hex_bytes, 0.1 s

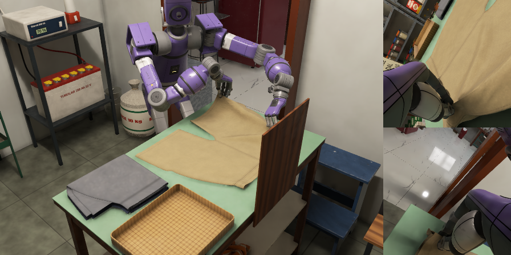R 143 888 1692, 0 100 0, 72 0 69, 0, tips 15 35 125, 21 50 125, 8 51 127, -13 47 122. L 359 907 1383, 23 93 -30, 72 5 69, 0, tips 16 -46 124, 20 -59 125, 5 -44 124, -12 -48 122. Base. Camera 1766, -1 54 84, 100 2 0

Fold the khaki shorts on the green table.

7F47C977D800800800FFF8008008008008008008008008008008008007DF7D57C27ED7FD7CCFFF800800800800800800800800800800800800800800800
